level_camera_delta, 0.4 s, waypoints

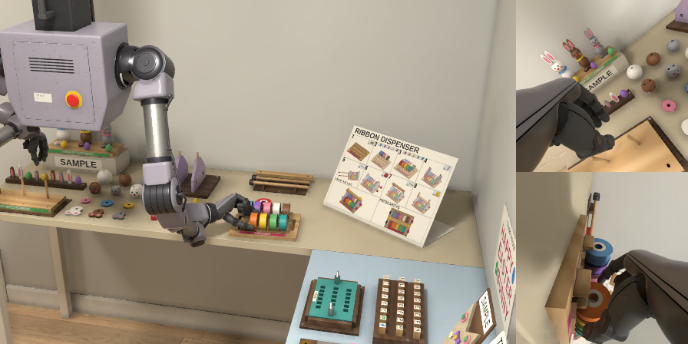R -17 996 1905, 93 36 -7, 19 -31 93, 43, tips 15 7 125, 24 85 126, 5 44 72, -11 40 64, -27 37 58. L -758 874 2105, 0 100 0, -21 0 -98, 20, tips 15 -30 125, 22 -65 126, 5 -64 125, -11 -40 67, -27 -37 59. Base. Camera 1849, 0 40 92, 100 0 0

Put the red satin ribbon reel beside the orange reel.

R503457512502500512499t500501500i500500500m500500502r500500501l500500501 L500500500500500500501t500500500i500501500m500500500r500499500l500500500 B500500500
